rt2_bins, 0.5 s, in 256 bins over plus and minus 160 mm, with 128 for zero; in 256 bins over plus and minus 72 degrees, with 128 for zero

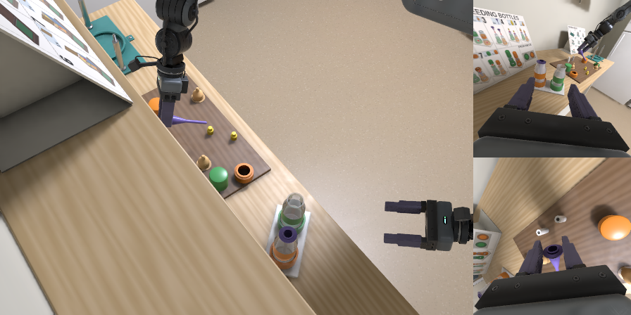R 357 -563 120, 46 8 -89, -66 -64 -40, 39. L 379 44 181, 33 -92 -21, -94 -34 0, 66. Base. Camera 977 -1 1197, -47 -27 -84, -50 86 1

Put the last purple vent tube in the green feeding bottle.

0 116 213 165 111 91 170 155 128 128 128 128 128 128 76 128 128 128
